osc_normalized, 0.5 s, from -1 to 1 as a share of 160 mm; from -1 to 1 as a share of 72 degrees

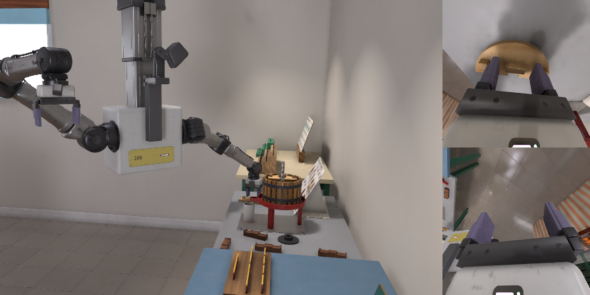R 381 -441 616, 0 0 -100, 0 -100 0, 94. L -183 806 43, 0 0 -100, 87 50 0, 58. Base. Camera 1588 -718 749, -80 57 -18, 58 81 2

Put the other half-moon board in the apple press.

[0.000, 0.000, 0.000, 0.000, 0.000, 0.000, -1.00, -0.002, 0.002, -0.075, -0.002, -0.002, -0.001, 0.40, 0.000, 0.000, 0.000]
